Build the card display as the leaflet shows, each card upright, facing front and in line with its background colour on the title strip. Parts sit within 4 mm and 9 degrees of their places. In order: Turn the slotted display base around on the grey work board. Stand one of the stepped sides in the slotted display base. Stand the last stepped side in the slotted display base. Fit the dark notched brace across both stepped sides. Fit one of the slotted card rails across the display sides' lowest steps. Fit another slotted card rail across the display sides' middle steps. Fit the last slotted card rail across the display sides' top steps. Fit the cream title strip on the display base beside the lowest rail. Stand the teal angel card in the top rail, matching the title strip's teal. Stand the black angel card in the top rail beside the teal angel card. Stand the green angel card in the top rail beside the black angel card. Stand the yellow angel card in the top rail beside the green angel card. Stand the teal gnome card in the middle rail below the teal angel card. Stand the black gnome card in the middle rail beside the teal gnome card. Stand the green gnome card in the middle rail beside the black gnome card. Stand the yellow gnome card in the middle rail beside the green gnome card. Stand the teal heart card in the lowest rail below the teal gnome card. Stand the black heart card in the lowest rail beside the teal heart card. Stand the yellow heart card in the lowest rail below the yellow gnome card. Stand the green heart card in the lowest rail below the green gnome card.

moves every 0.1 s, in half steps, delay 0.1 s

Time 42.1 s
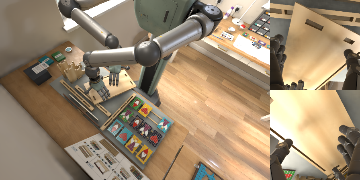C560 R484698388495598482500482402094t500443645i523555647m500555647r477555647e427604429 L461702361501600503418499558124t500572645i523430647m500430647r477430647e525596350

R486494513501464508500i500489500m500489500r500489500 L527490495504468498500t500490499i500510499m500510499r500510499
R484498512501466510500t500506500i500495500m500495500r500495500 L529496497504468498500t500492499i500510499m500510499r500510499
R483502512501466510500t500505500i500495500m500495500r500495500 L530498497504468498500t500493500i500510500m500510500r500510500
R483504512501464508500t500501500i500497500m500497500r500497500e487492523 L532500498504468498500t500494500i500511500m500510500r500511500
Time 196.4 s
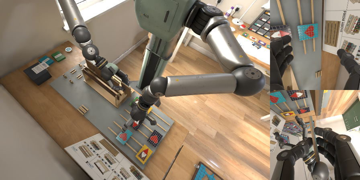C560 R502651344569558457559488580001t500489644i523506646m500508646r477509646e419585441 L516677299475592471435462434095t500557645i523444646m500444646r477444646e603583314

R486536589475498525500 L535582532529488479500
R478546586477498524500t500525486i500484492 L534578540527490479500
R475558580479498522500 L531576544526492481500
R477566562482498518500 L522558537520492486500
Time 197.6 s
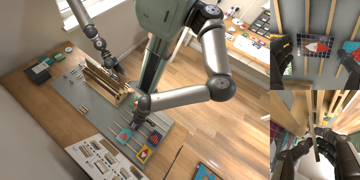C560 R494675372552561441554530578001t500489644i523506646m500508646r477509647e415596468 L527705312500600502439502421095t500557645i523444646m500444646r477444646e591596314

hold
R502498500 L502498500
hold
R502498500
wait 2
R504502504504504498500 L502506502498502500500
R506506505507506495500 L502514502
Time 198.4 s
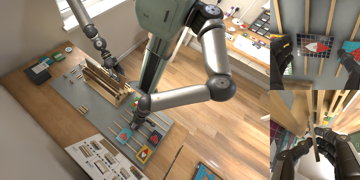C560 R494675371552561441554530578001t500489644i523506646m500508646r477509647e415596468 L527705312500600502439502421095t500557645i523444646m500444646r477444646e591596314

R506510505504504496500 L502524502
R504510502i500483491 L502530502
R501506506500500500500 L502524502
R499500510502498498500 L502514500t500498500i500502500m500502500r500502500
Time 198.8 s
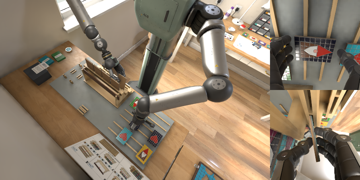C560 R495677372552562441557526578001t500489644i523506646m500508646r477509647e415598467 L527710312501600501438501421095t500557645i523444646m500444646r477444646e589599315

R500500504512498497500 L504508502t500495500i500506500m500505500r500505500
R499500494522498499500 L504504502m500505500r500505500
R501502488522504501500 Li500506500m500505500r500506500
R501502488514510504500 Lt500497500i500506500m500505500r500506500
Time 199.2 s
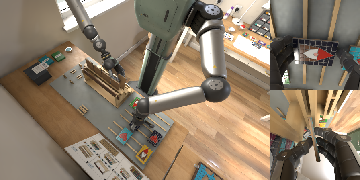C560 R494678372554566447557518580001t500489644i523506646m500508646r477509647e415595464 L527713312501600501438501421088t500554645i523448646m500448646r477448646e589600315

R501500494506508503500 Lt500502500i500501500m500501500r500501500
R502498500 L500498502498500500500t500490501i500506501m500505501r500505501
Lt500477499i500511500m500511500r500511500
Lt500467497i500516500m500516500r500516500
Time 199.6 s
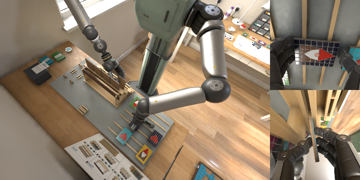C560 R494678370550570449560513579001t500489644i523506646m500508646r477509647e415594460 L527713312501600501438501421086t500554645i523451646m500450646r477450646e589600315

L502500502t500469497
Lt500467496i500519499m500518499r500519499
R502500500500502502500t500519491i500487494m500491496r500488495 L502498502
R500504498498512502500t500507497i500496498m500497498r500496498 L502488502500502502500i500518499r500518499
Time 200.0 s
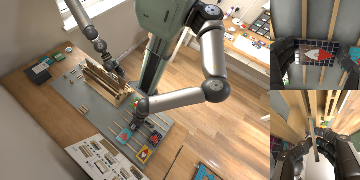C560 R494678370550570449560514578001t500489644i523506646m500508646r477509647e415594460 L527713312501600500438501421083t500552645i523452647m500452647r477451647e589600315

R499508494494522501500t500499500i500501500m500501500r500501500 L498474502498502502500
R499506494492522503500e502516504 L490452499491502505500e509470495
R498502498494518503500t500500499m500501500r500501500 L480432500487504511500e517458494
R498498496494516503500t500500499i500501500m500501500r500501500 L472420499480508516500
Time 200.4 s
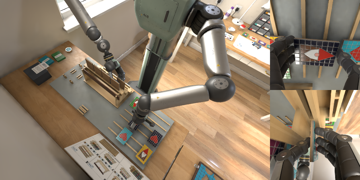C560 R493680369541569440570518569005t500486645i523508646m500509646r477510647e415597461 L525705311497600496437495422083t500552645i523452647m500452647r477451647e591597314

R498498496494514503500m500501500 L466416498474510519500
R498496500491512505500t500497499i500504499m500505500r500505500 L460412497471510523500
R498492504491510505500t500495500i500508500m500508500r500506500 L460412497471510523500
R495488507496506504500t500494500i500508499m500506500 L462414498471510521500
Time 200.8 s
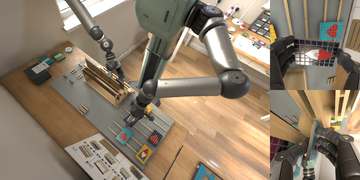C560 R493679368533566433576523561010t500484644i523511646m500512646r477513647e416600463 L517687310481596478434471430083t500552645i523452647m500452647r477451647e597588314

R491480511t500497500i500505500 L462414498473510521500
R484462516t500500501 L460414499473510523500e510468501
R482446518i500500501 L462416498471510523500
R485426510500498498500 L462414498471510523500
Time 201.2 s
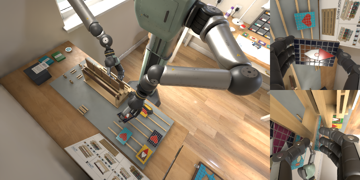C560 R490673371531566432577525559018t500481645i523517646m500517646r477517647e415598467 L508668309463584461436447444083t500552645i523452647m500452647r477451647e600581314

R488414499503498494500t500501500 L462414498471510521500
R492412483507498491500i500499500e496438496 L462418498471510521500
R494420467510498487500e500440480 L466426496476510519500
R490434447512496479500e502450464 L476444495482506516500
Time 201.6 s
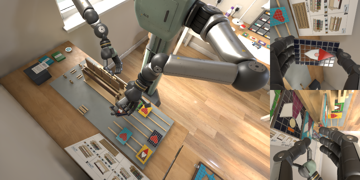C560 R487655369536566434577519561018t500482645i523517647m500517646r477517647e414587472 L499650308448568448443427462083t500552645i523452647m500452647r477451647e602577314

R490452432517494474500e504468448 L486462498487504511500
R487464422519494472500 L492480499
R487472420520494470500
R487478422520494468500 L502498504500500502500
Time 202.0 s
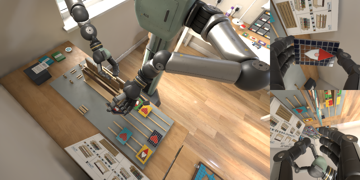C560 R484645354551566444576495564018t500482645i523517647m500517646r477517647e415579462 L496643307443560444446421470083t500552645i523452647m500452647r477451647e603575314

R487480424518494470500
R487480422518494470500
R487480422518494470500 L502498502
R487482422520494468500
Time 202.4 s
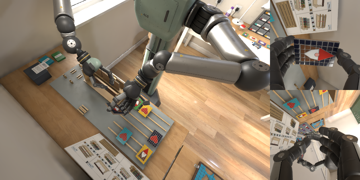C560 R481641336569558457569468565018t500482645i523517647m500517646r477517647e418580446 L496643308442560444447421470083t500552645i523452647m500452647r477451647e603576314

R487482422520494470500
R488484426517494472500
R490482432515494474500
R494488451512496479500
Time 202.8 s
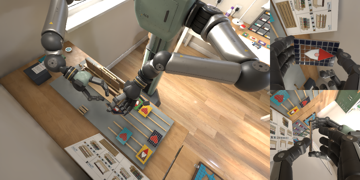C560 R479637320583546469555444562018t500482645i523517647m500517646r477517647e427584426 L496643307442560444447421470083t500552645i523452647m500452647r477451647e603576314

R495490469508498487500
R497494488
hold
hold
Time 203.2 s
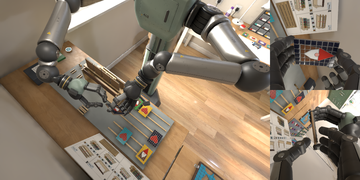C560 R478635313587541472549437560018t500482645i523517647m500517646r477517647e435586414 L496643307442560445447421470083t500552645i523452647m500452647r477451647e603576314

hold
hold
hold
L500498504
R500500504
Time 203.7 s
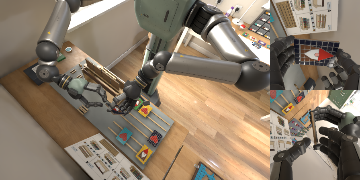C560 R478635313587541472549437560018t500482645i523517647m500517646r477517647e435586414 L496643307442560444447421470083t500552645i523452647m500452647r477451647e603576314

hold
hold
hold
R512502501
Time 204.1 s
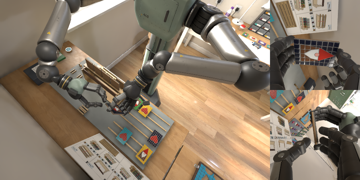C560 R477636313587541472549437560018t500482645i523517647m500517646r477517647e435586414 L496643307442560444447421470083t500552645i523452647m500452647r477451647e603576314

R525508497t500502500i500498500m500499500r500498500
R539516492t500502499i500499500m500500501r500499500 L502498504
R547520491t500507498i500497499m500497500r500496499
R541516493t500501500i500499500m500498500r500499500
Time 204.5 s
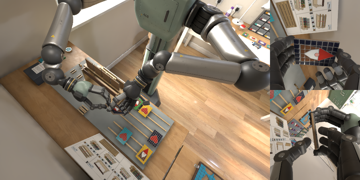C560 R484639312587541472549437560016t500483645i523515647m500517647r477516647e436588413 L496643308442560444447421470083t500552645i523452647m500452647r477451647e603576314

R529510495t500504499i500498499m500498499r500497499
R514504500t500499501i500500501m500499500r500499500
R508500503t500503500i500496500m500496500r500496500
Rt500503501
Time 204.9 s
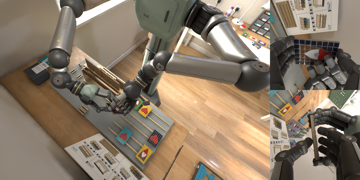C560 R489641310587541472549437560011t500486644i523514647m500514646r477513646e438591411 L496643307442560445447421470083t500552645i523452647m500452647r477451647e603576314

Rt500504500i500495500m500495500r500496500
Rt500499500i500495500m500495500r500495500
Ri500495500m500495500 Lt500475498i500513499m500513499r500513499
R499498506i500500499m500495500r500501500 L498498504t500492500i500505500m500504500r500505500
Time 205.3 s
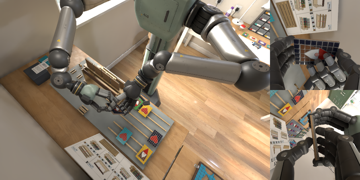C560 R489641310587541472549437560005t500487645i523509647m500510647r477509647e438591411 L496643308442560445447421470083t500552645i523452647m500452647r477451647e603576314

R497500506t500511496i500496498m500496498r500496498 L497498508t500501500i500499500m500499500r500499500
Rt500522490i500492496m500493496r500491496
Rt500529484i500486494m500488493r500486493 Li500499500m500499500r500499500
Rt500526485 Lt500501500
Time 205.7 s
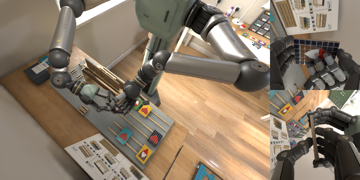C560 R489641310587541472549437560002t500489644i523509646m500508646r477508646e438591411 L496643308442560444447421470087t500554645i523450647m500450647r477450647e602576314

R500498504i500485493m500486493r500485493 L502496504t500502500i500497500m500497500r500497500
R495500507 L507494507t500506500i500494500m500494500r500493500
R486502515498500502500 L515492514500500498500t500504500r500495500
R472502531493500505500 L528500517505498494500t500502500i500497500m500497500r500498500
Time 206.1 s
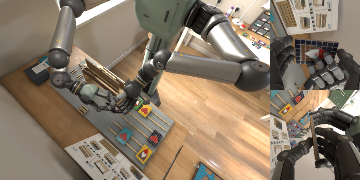C560 R488642311587541472549437560001t500490644i523508646m500508646r477508646e438591412 L497643309442560445447421470094t500557645i523446647m500446647r477445647e603575314

R458500550489498511500 L542514521511496491500
R454496571482498518500 L552536522516494488500t500499500
R452494587477498524500e439462590 L560556521520492484500e516504504
R457492594475496525500 L560568523524492481500e512508501
